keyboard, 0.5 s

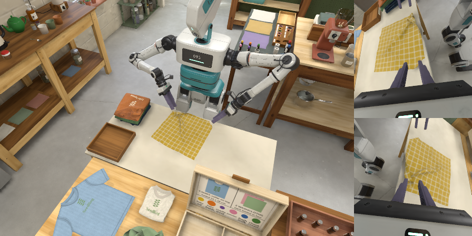R -24 1146 1070, 44 77 -47, -35 -34 -88, 36. L 253 1151 954, -65 76 -6, 36 37 86, 36. Base. Camera 2018, 0 76 64, 100 0 0

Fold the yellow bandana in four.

R> a21 r30 s21 i11 e3 j4 L> d7 r34 s23 i5 q3 l10
